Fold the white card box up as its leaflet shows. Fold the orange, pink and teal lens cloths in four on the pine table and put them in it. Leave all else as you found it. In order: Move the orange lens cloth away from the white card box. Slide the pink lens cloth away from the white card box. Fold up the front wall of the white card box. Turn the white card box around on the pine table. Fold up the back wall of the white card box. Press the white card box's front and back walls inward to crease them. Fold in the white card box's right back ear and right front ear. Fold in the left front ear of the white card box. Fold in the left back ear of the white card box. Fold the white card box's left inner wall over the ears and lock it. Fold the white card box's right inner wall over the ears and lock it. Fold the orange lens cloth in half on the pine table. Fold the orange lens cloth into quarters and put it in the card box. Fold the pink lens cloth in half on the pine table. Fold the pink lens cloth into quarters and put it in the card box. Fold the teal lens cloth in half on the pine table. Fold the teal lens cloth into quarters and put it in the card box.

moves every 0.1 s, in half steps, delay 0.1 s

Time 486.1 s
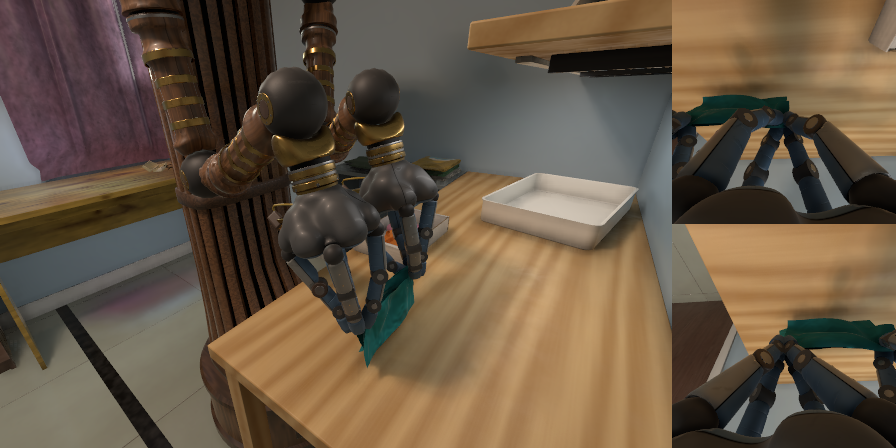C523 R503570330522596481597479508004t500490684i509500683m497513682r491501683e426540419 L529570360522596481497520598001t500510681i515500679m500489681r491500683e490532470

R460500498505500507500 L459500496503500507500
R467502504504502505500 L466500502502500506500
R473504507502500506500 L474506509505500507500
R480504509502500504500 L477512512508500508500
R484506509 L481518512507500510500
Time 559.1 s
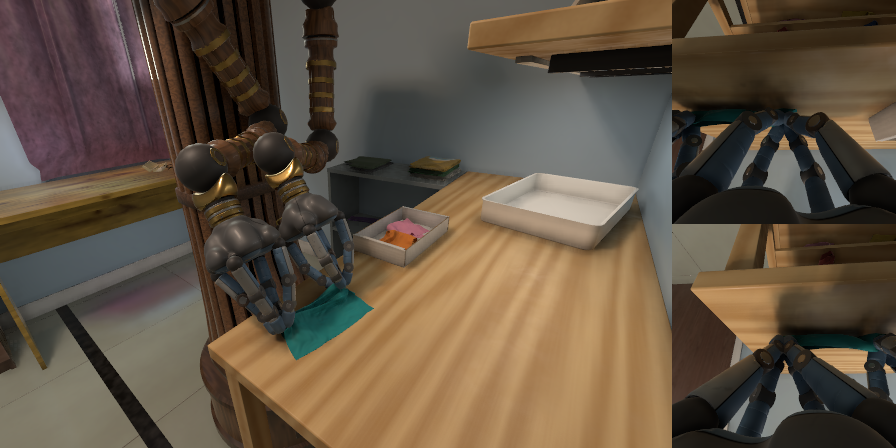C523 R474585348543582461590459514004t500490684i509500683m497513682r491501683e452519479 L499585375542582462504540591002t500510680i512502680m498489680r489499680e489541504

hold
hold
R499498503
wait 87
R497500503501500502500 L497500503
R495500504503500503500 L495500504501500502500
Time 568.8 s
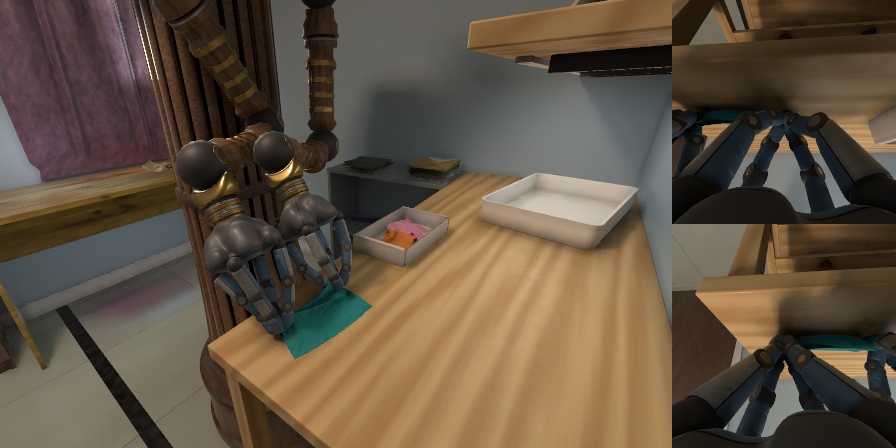C523 R473585349539585465592464513004t500490684i509500683m497513682r491501683e448522477 L498585377540584463503539592002t500510680i512502680m498489680r489499680e489541504

R493498505508500508500e495506489 L491500510502500506500
R492500508506500508500e490508487 L491500510504500505500
R492500508506500508500e483512490 L489500509505500507500
R492498508508500508500e488512488 L489500509505500507500
R492498508508500508500 L490500511505500507500
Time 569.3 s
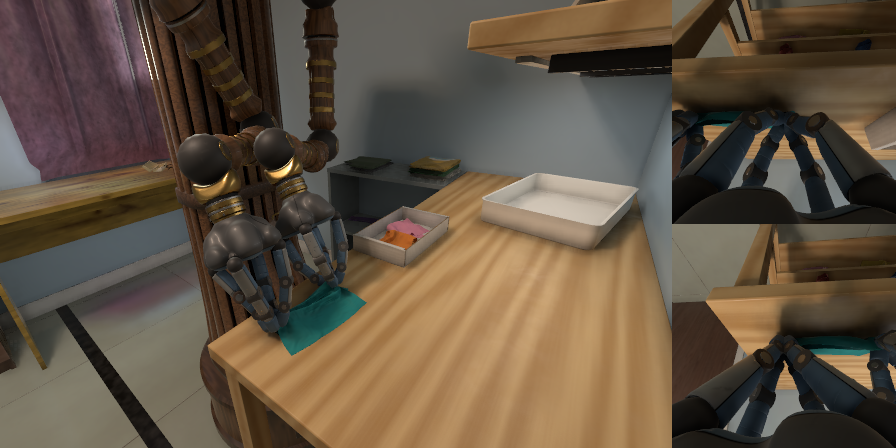C523 R471586350532590470595469510004t500490684i509500683m497513682r491501683e445524475 L495586379535587466501536593002t500510680i512502680m498489680r489499680e489541504

R492500506505500507500 L491498508503500507500
R492498508505498507500 L491498508502502506500
R492498508507500506500 L491500510504502505500
R492498506505500507500 L491500508504500505500
R495500504504500505500 L493498505502500506500
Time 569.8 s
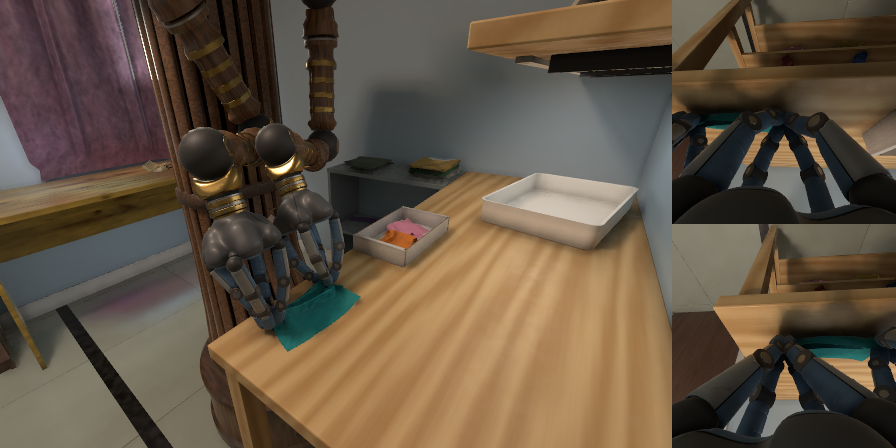C523 R469586352527593476596475509004t500490684i509500683m497513682r491501683e445525473 L493586381530590469500532595002t500510680i512502680m498489680r489499680e489541504

R496500506503500503500 L494498507502500504500
hold
hold
hold
hold
hold
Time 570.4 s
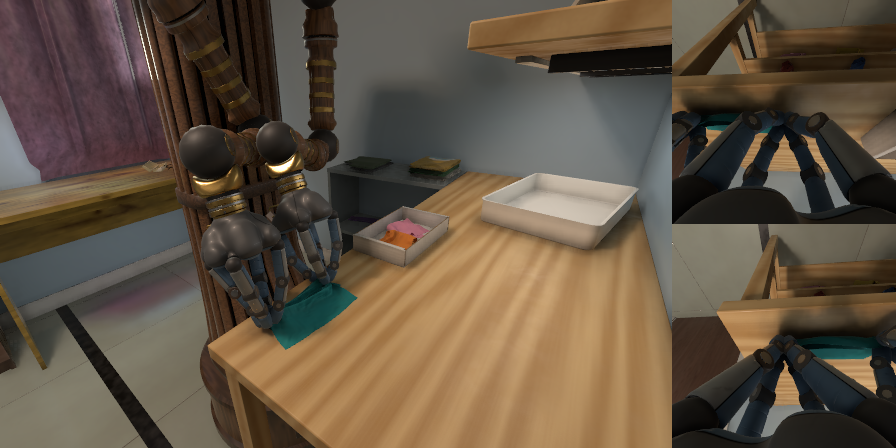C523 R468586353525594478597477508004t500490684i509500683m497513682r491501683e445525472 L492586382528591470499531595002t500510680i512502680m498489680r489499680e489541504

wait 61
Le507500497
hold
hold
hold
hold
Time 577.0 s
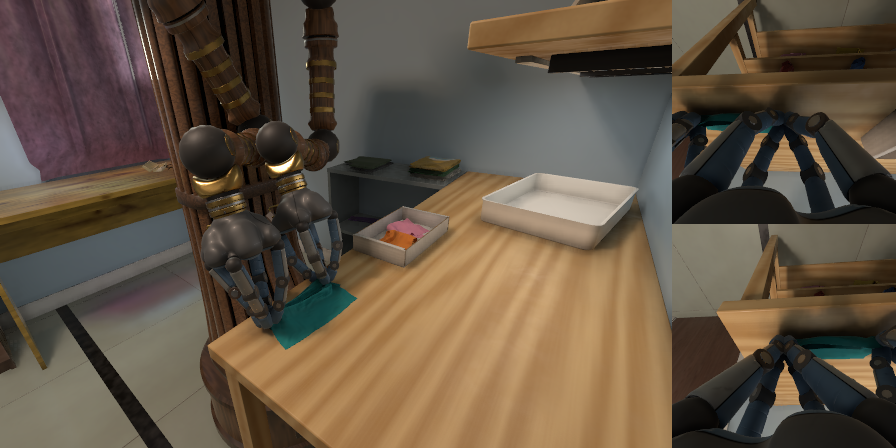C523 R468586353525594478597477508004t500490684i509500683m497513682r491501683e445525472 L492586382528591470499531595002t500510680i512502680m498489680r489499680e490541504

hold
hold
hold
Le509500496
hold
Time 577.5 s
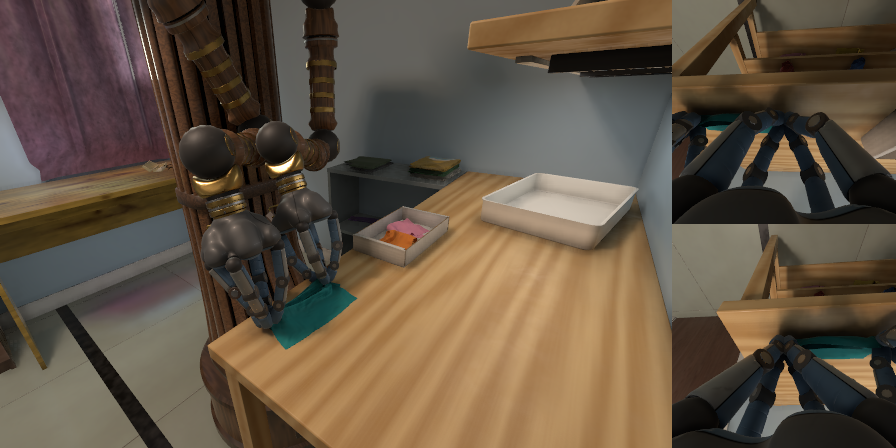C523 R468586353525594478597477508004t500490684i509500683m497513682r491501683e445526472 L491586382528591470499531595002t500510680i512502680m498489680r489499680e490541504

hold
hold
hold
hold
hold
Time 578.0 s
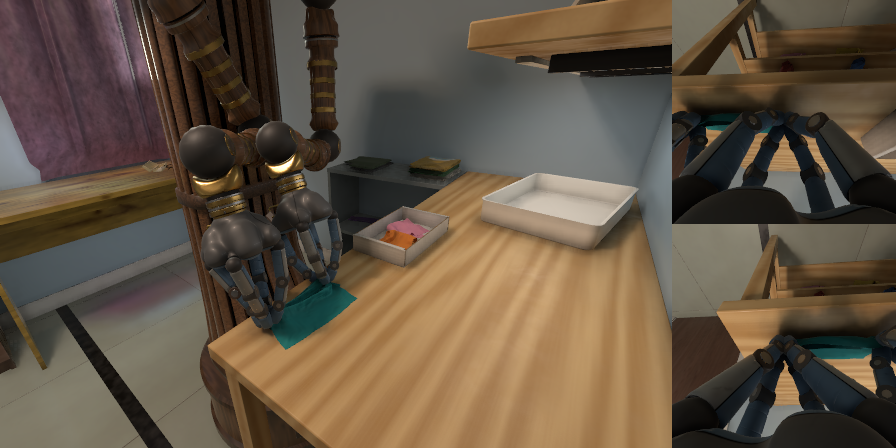C523 R468586353525594478597477508004t500490684i509500683m497513682r491501683e445526472 L492586382529591470499531595002t500510680i512502680m498489680r489499680e491541504

Le510498498
L498498501
hold
hold
Le512500497
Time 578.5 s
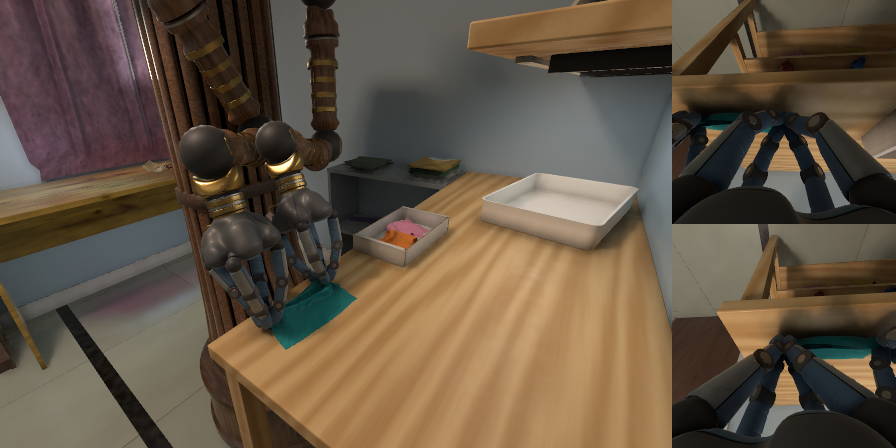C523 R468586353525594478597477508004t500490684i509500683m497513682r491501683e445525472 L492586382529591470499531595002t500510680i512501680m498489680r489499680e492541503

hold
Le515500495
hold
Le524498494
Le532496493
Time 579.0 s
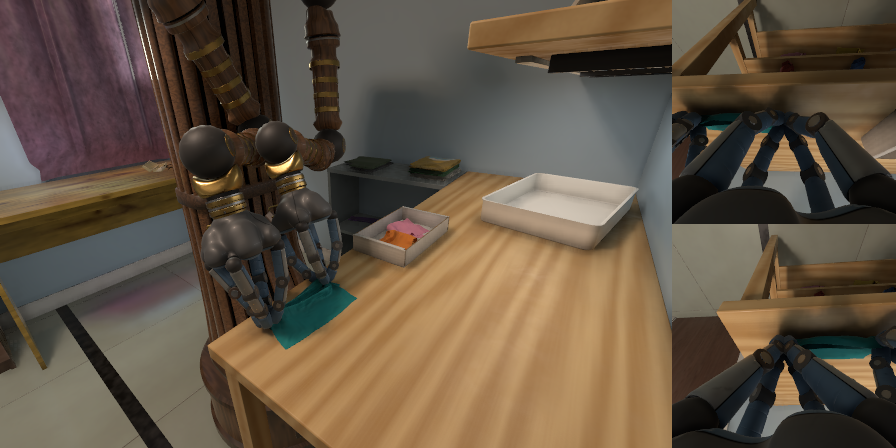C523 R468586353525594478597477508004t500490684i509500683m497513682r491501683e445525472 L491586382528591470499531595002t500510680i512501680m498489680r489499680e496540502

Le535496491
R501498502501500502500 Lm502521487e536496489
R498498501t500515492i481500490m503482488r519499490 L502498504501500502500t500491493i486499490m502514490r514501490
R496498500t500499496i500500496m503498494r500499496e515498494 Lt500504497i501499496m502499496r499501496
R495498498t500487497i508499494m503510496r493499494e525496492 L501498506t500510498i512498499m502487499r487501499e509500501
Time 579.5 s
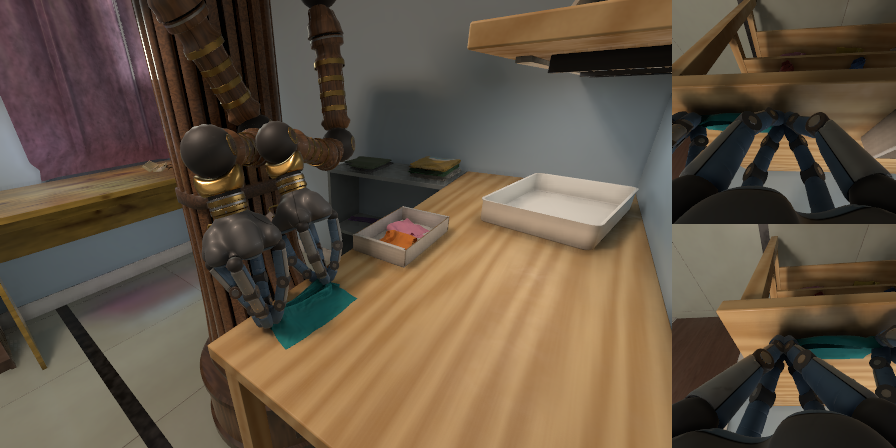C523 R468586353524595478597477508005t500490684i509501683m497514682r491501683e446525472 L492586382528591470499531595003t500511680i512502679m498489679r489499680e502540501

R494496496502500499500t500490495i515499494m504512497r488499494e525494492 L503498507t500515500i514498500m502485500r485500500e516498502
R495496498t500487499i521500496m503513499r481500498e523494492 L505496507t500513501i513499501m501486501r486500501e520496500
R495496498501500502500t500493499i514500501m501507501r486500501e521494493 L503496507t500507501i506500501m500494501r493500501e522496499
R491496499i506500502m500502501r493500502e512498493 L500498511501500502500r498500501e513498501
R489496500502500504500i499500501e503504492 L498496512
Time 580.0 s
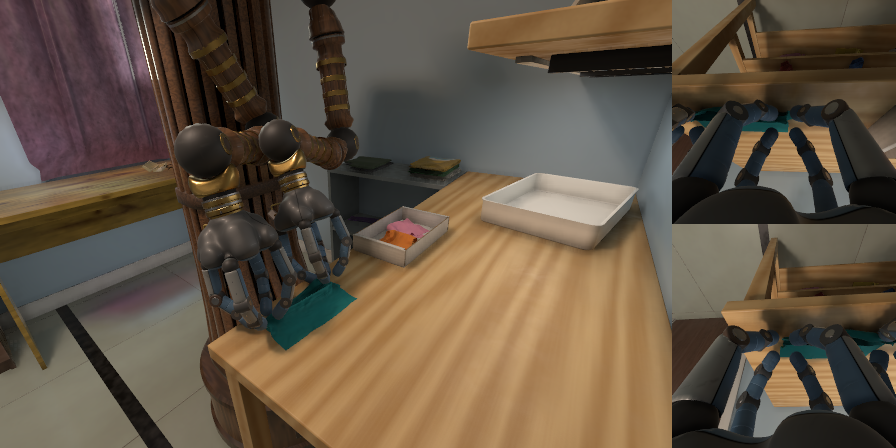C523 R467585352524595479597478508032t500475679i527500678m501527678r474500678e452524470 L493585384528591470499531595033t500526679i526500679m500474678r474500679e506539502

R486496502504500505500e499506487 L493496514503500503500t500499500
R483496505507500506500 L490496517503500503500
R480494509508500509500 L489496520504500505500
R479494511509500511500 L488494523504500505500
R478490510509500511500 L486490523504500505500
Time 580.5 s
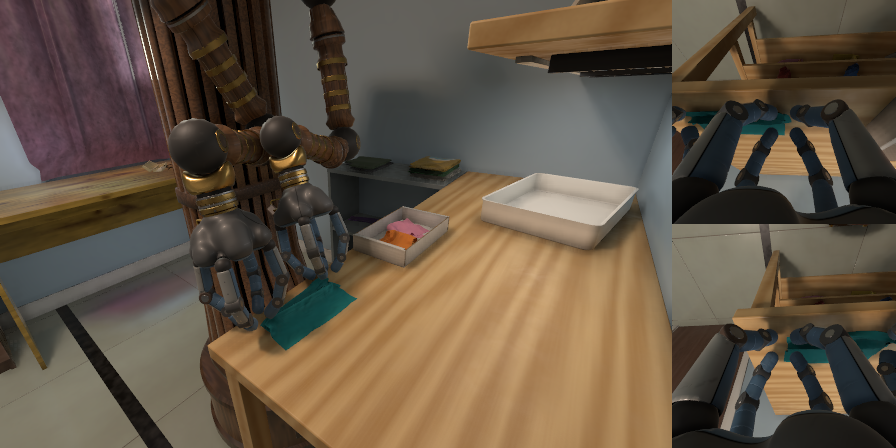C523 R462584353517597485598483507032t500474679i526500678m500526679r474500679e451525467 L491585388525593473498528596032t500526679i526500679m500474679r474500679e507539503

R480488509508500509500 L488488523504500505500
R482484508508500508500 L488484518504500505500
R485480506505500507500 L491482515504500505500
R491478504504500505500 L494480511503500503500
R493478505503500503500e510500489 L497478508
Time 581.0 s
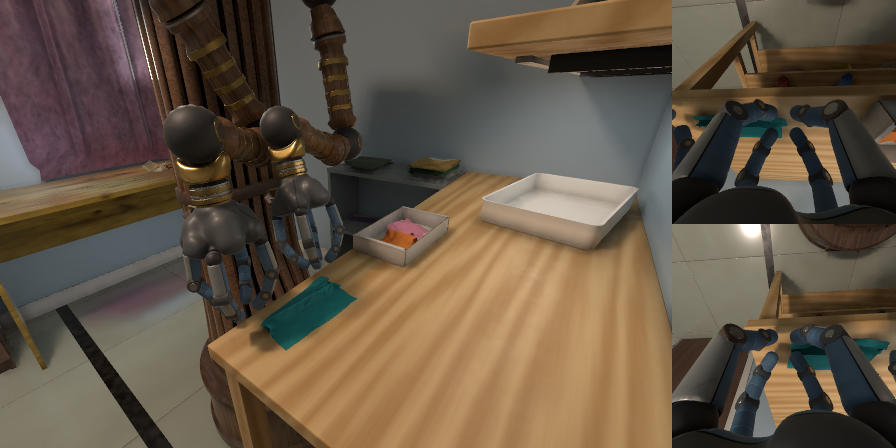C523 R458581355510599491599491506032t500474679i526500678m500526679r474500679e450527464 L488581393521595476497525597032t500526679i526500679m500474679r474500679e508539504

R494486502e515498494 L498484505
R498494501
hold
hold
R499500503
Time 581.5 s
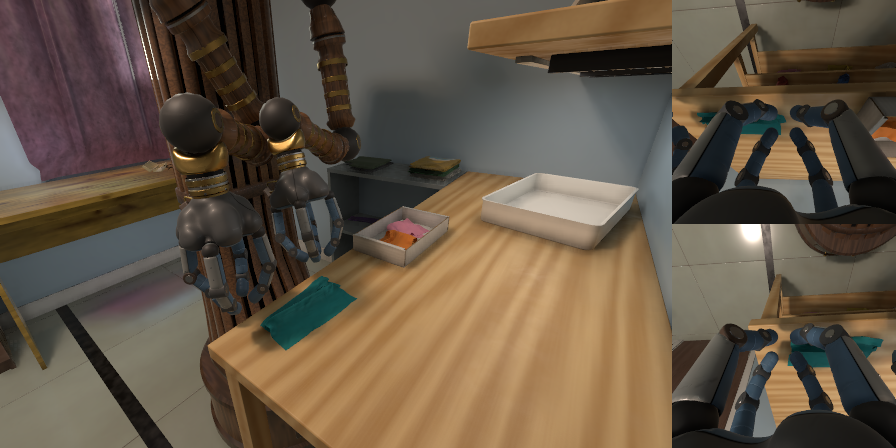C523 R457578355509599492599491506032t500474679i526500678m500526679r474500679e452527463 L488578393521595477497524597032t500526679i526500679m500474679r474500679e507540504

hold
L498500501
R500500500
L498498501
L498498501
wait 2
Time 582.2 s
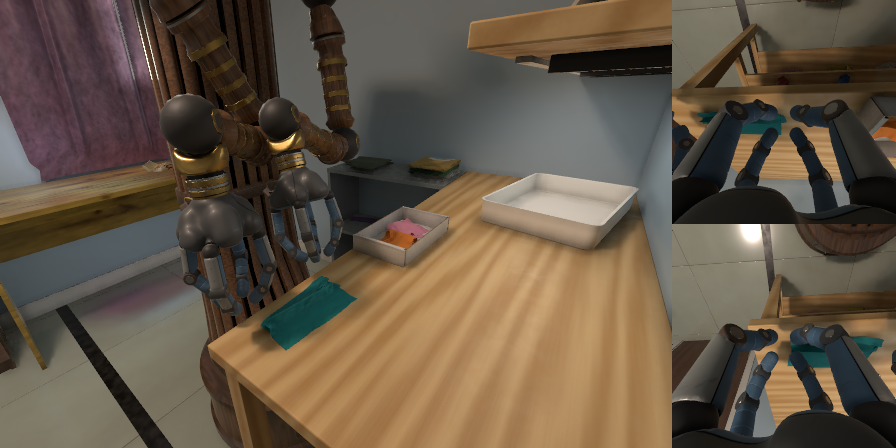C523 R457578355509599492599491506032t500474679i526500678m500526679r474500679e452527463 L487578393521595477497524597032t500526679i526500679m500474679r474500679e506540504

R494492496e508498494 L504498498503500501500t500505500i505500500m500495500r495500500
R490486491497500499500e517496488 L509498496503502503500t500511500i510500500m500490500r489500500
R488484488e529494485 L511498495505504502500t500513500i513500500m500487500r487500500
R488482483497500497500e533492481 L514498496504504500500e490500491
R489480481e524496479 L514500496505504502500e505496487
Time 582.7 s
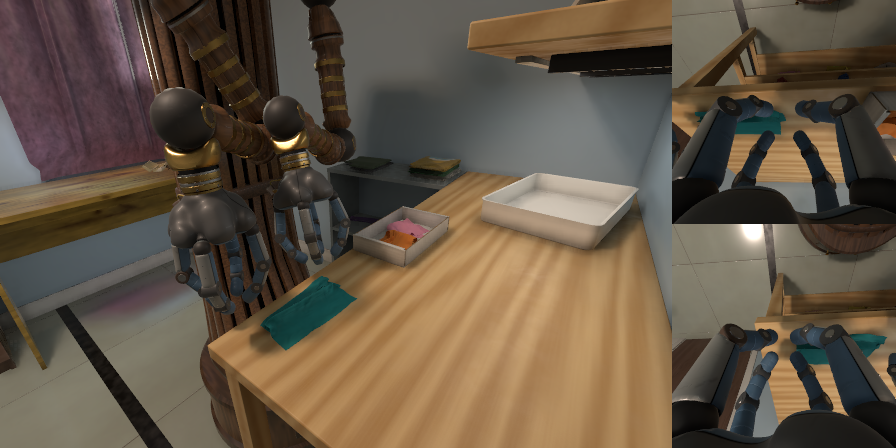C523 R455575352510599491599490506032t500474679i526500678m500526679r474500679e458525460 L490578392519596480499521598056t500538679i538500679m500463678r463500679e502540502

R487480480497500497500e519498474 L517498495505504502500i502500500e526494480
R483480477496500495500e512504473 L517498493507504501500e539492474
R484482474496500495500e501510471 L518498492508504503500e542490471
R484486472497500497500 L518498492508504503500e542488471
R484488472497500497500 L519498489508504503500
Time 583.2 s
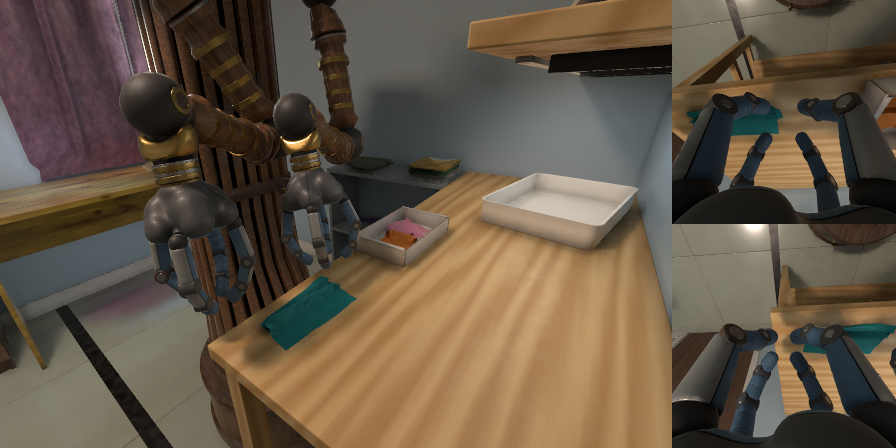C523 R451571345513598488599487507032t500474679i526500678m500526679r474500679e459527453 L495578390516598486502514599060t500540679i539500679m500461679r461500679e511538496

R483490470497498497500 L519498489508506503500
R482490469 L519498489508506503500
R484490468498500496500 L519500489508504503500
R484492468497500497500 L519502489509504505500
R483492466497500497500 L519504489506506504500
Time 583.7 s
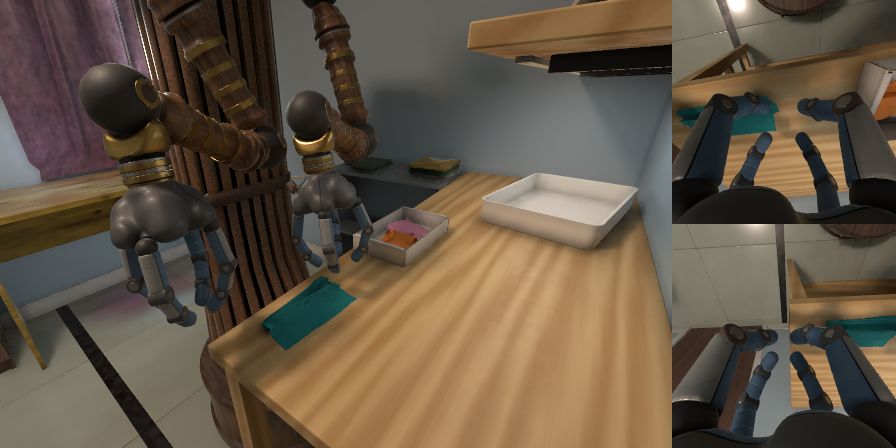C523 R447568336516598486599485508032t500474679i526500678m500526679r474500679e454531443 L500579386512599493506506600060t500540679i539500679m500461679r461500679e520534488

R486492467 L518506490506506504500
R487494469497500497500 L517510488508504503500
R488494466 L515512489508504503500
R488494468497498497500 L516514491506504504500
R489496470 L516514491505504502500
